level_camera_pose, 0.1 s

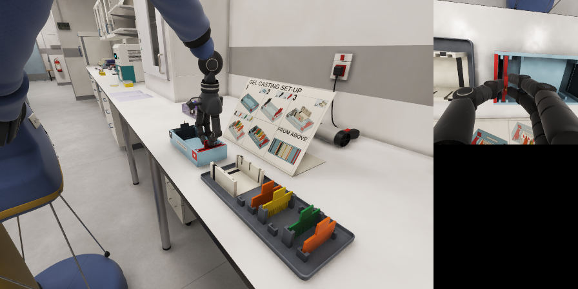R -31 307 706, -4 100 6, -53 -7 84, 2, tips 0 -13 176, 15 11 178, -15 11 178. Base. Camera 397, 0 42 91, 100 1 0
R492577427496600506447493584002t500500500i500500500m500500500 B500500500

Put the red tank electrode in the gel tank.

R492577427496600506447493584000t500515494i500488495m500488495
